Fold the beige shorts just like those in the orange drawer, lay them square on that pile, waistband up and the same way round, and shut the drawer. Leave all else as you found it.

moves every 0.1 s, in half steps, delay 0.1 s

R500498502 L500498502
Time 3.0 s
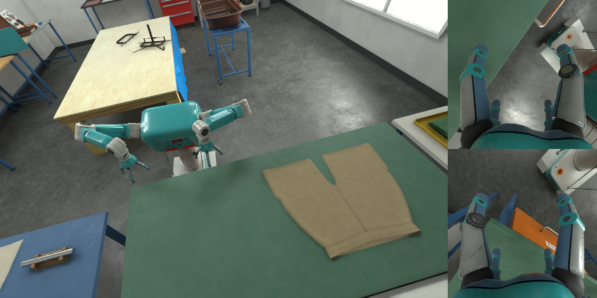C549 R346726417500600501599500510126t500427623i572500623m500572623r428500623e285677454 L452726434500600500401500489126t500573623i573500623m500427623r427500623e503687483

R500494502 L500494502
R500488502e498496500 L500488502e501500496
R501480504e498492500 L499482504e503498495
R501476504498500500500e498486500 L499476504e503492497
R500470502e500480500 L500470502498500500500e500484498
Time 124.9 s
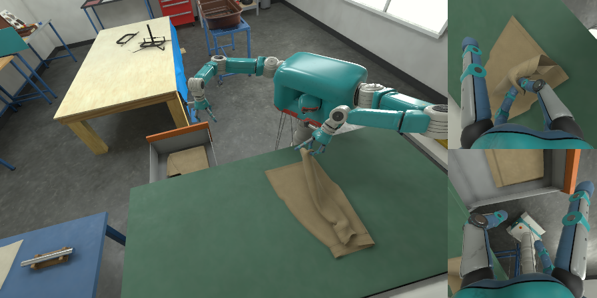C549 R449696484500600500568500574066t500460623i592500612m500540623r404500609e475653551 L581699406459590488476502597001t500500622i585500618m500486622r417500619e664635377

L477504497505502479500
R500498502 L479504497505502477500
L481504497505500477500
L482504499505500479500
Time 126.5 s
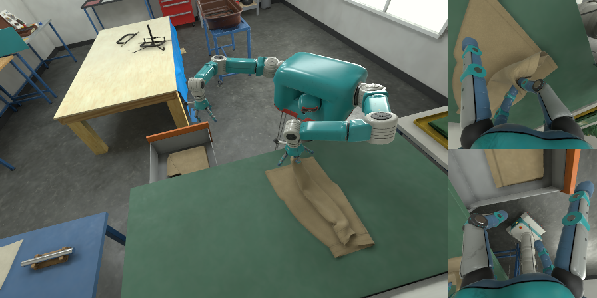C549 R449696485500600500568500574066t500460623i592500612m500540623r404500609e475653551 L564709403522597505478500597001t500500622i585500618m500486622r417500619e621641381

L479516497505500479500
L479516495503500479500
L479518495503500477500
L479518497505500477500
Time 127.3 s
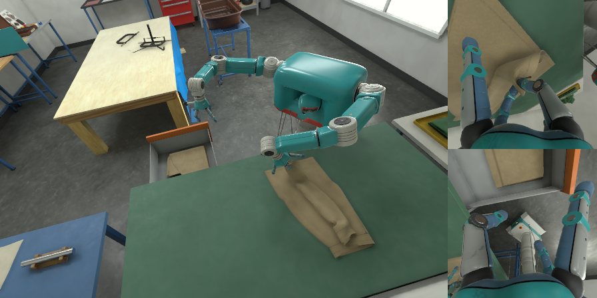C549 R449696485500600500568500574066t500460623i592500612m500540623r404500609e475653551 L555718401552585512477500597001t500500622i585500618m500486622r417500619e599654393

L481528497503502481500
L483526496503500481500e445556577
L490516498502500488500e457538565
hold
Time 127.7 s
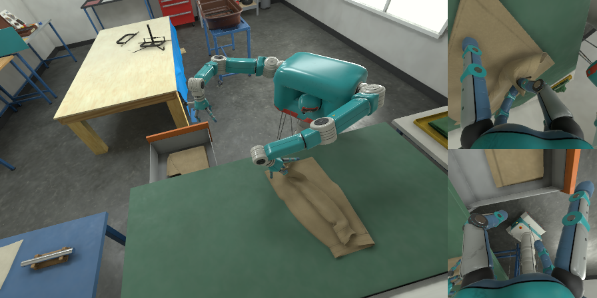C549 R449696484500600500568500574066t500460623i592500612m500540623r404500609e475653551 L552724400564576515478500597001t500500622i585500618m500486622r417500619e588666406

L500496498
hold
hold
hold
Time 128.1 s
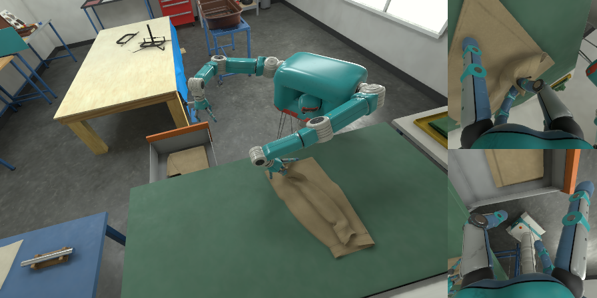C549 R449696485500600500568500574066t500460623i592500612m500540623r404500609e475653551 L551724400564576514478500598001t500500622i585500618m500486622r417500619e585667410

hold
Lt500481484m500530478r497500498
Lt500496494i504500497m500516489r494500496
Lt500520501m500493499r494500495
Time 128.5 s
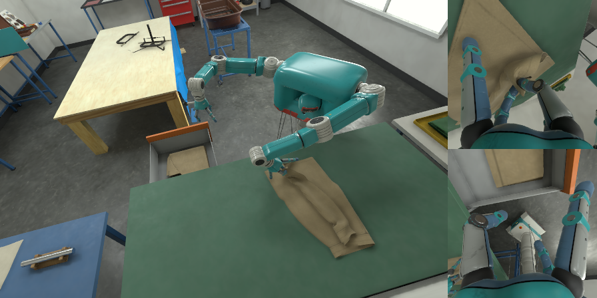C549 R449696485500600500568500573066t500460623i592500612m500540623r404500609e475653551 L551724400564576514478500598001t500500622i585500618m500486622r416500619e585667410

Lt500536503i509500493m500478501r490500492
Lt500534502i509500493m500473503
Lm500480502r492500493
Lt500507499i504500496m500491501r494500495
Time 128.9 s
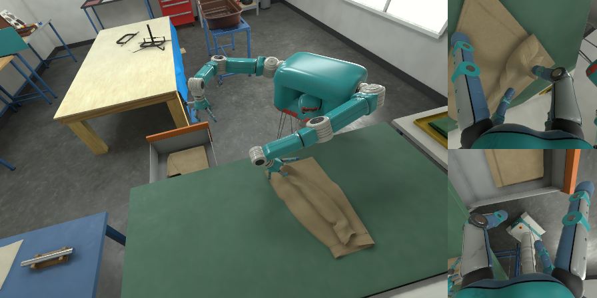C549 R449696485500600500568500574066t500460623i592500612m500540623r404500609e475653551 L551724400564576514478500598052t500533624i593500611m500468623r410500614e585667410

Li502500498m500498500
Lr495500496
Lr495500495
L500498502r497500497
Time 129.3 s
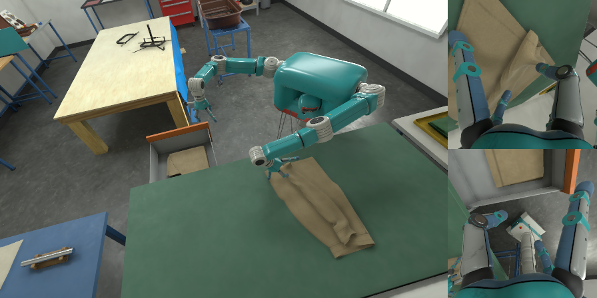C549 R449696485500600500568500574066t500460623i592500612m500540623r404500609e475653551 L551724400564576514478500598060t500537623i594500611m500463623r407500611e585667410

L498498500r497500497
L496498501500500498500i503500497e485510533
L496498501e481510537
L490486500499500504500e487494522
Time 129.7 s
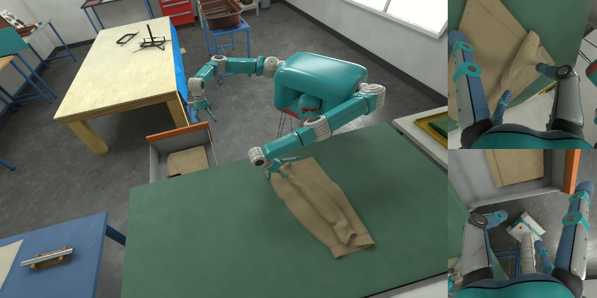C549 R449696484500600500568500573066t500460623i592500612m500540623r404500609e475653551 L550724399564575514478500597060t500537623i594500611m500463623r406500611e584669413

L481470497498500514500i502500498e501456494
L477454493495498523500e510422472
L479450493494498525500e519412469
L489454494494496525500i502500498
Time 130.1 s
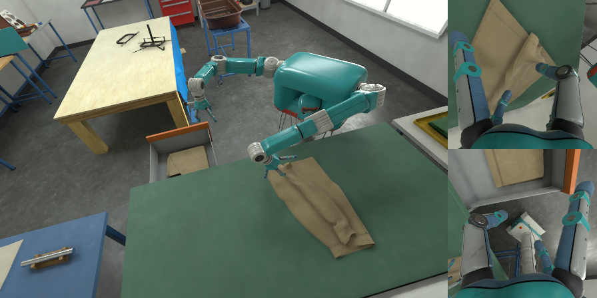C549 R449696485500600500568500574066t500460623i592500612m500540623r404500609e475654551 L546718398555582513477500597060t500537623i593500611m500463623r406500610e584660413

L511466492493490523500
L531474489491484520500
L539480488491480518500i502500498r497500497
L541480490491480518500
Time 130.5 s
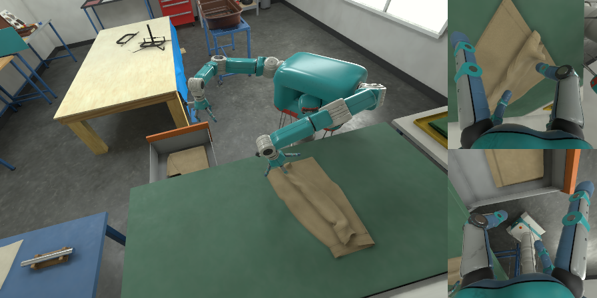C549 R449696484500600500568500574066t500460623i592500612m500540623r404500609e475654551 L549712396541591511469502595060t500537623i592500612m500463623r406500610e592641405

L541480490491480518500i502500498
L541480488491480518500i504500496
L541482488493480517500
L541482488493482517500
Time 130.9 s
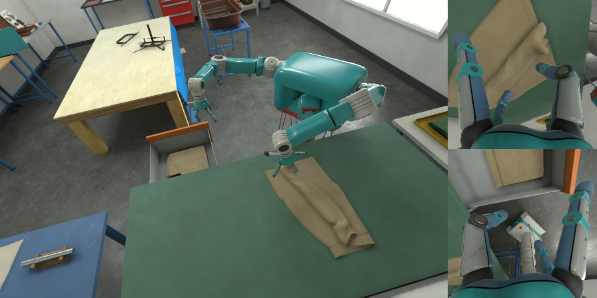C549 R449696485500600500568500574066t500460623i592500612m500540623r404500609e475654551 L557709394527596510454504589060t500537623i592500613m500463623r406500610e605627398

L539480488491482518500e567462476
L539480490491482518500
L541480488491480518500
L541482488491480518500e569472485
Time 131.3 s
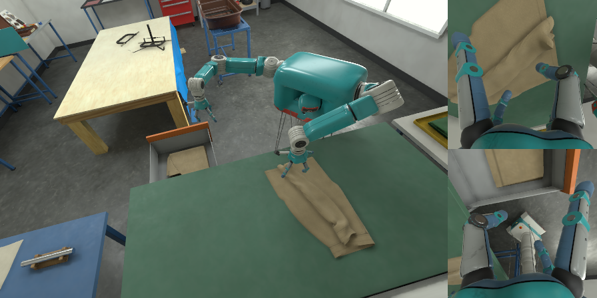C549 R449696484500600500568500574066t500460623i592500612m500540623r404500609e475653551 L565705391512599506442502582060t500537623i592500612m500463623r406500610e619618393

L539480490491482518500e572484481
L535482491492484515500e564492482
L521488495495490509500
hold
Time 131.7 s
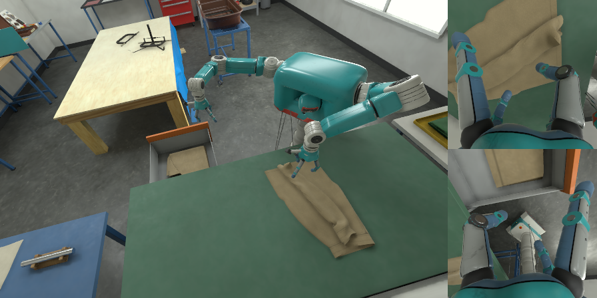C549 R449696484500600500568500574066t500460623i592500612m500540623r404500609e475654551 L572702388500600500432500573060t500537623i592500612m500463623r406500610e634614390

hold
hold
E497500
E479500
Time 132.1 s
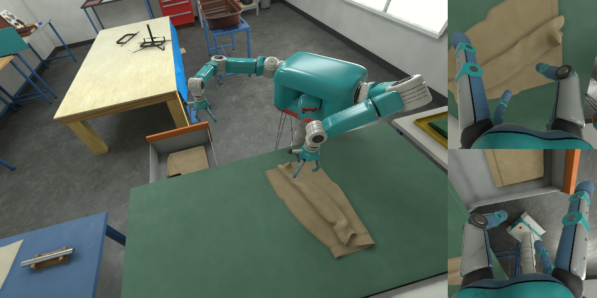C549 R449696485500600500568500574066t500460623i592500612m500540623r404500609e475653551 L572702388500600500432500573060t500537623i592500612m500463623r406500610e635614390

E449502
E414503
E385504
E368505
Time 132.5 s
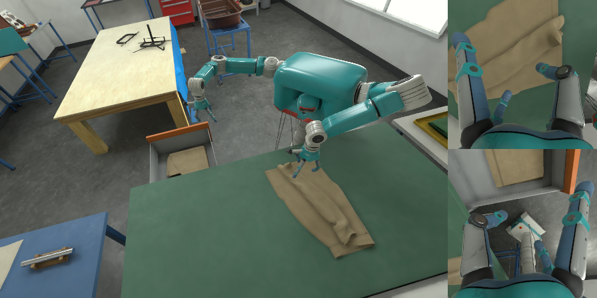C549 R449696485500600500568500574066t500460623i592500612m500540623r404500609e475653551 L572702388500600500432500573060t500537623i592500612m500463623r406500610e635614390

E366505
E380505
E407503
E443502
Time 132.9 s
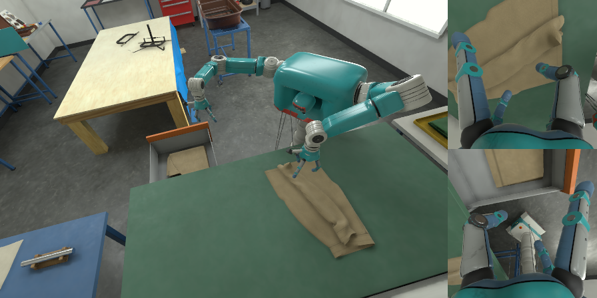C549 R449696485500600500568500574066t500460623i592500612m500540623r404500609e475653551 L572702388500600500432500573060t500537623i592500612m500463623r406500610e635614390

hold
hold
hold
hold
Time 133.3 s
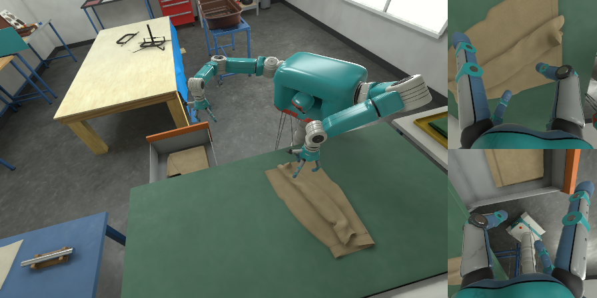C549 R449696485500600500568500574066t500460623i592500612m500540623r404500609e475653551 L572702388500600500432500573060t500537623i592500612m500463623r406500610e635614390

hold
hold
B499500500
B491500500
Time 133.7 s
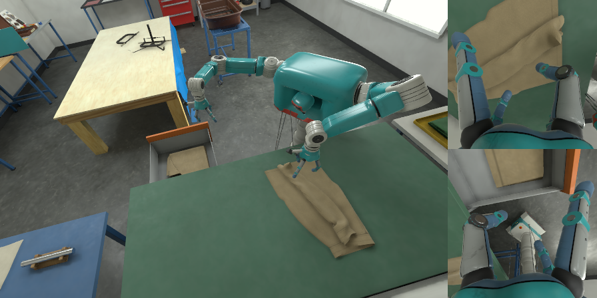C549 R449696485500600500568500574066t500460623i592500612m500540623r404500609e475653551 L572702388500600500432500573060t500537623i592500612m500463623r406500610e635614390

B476500500
B462500498
B453501496
B451501496
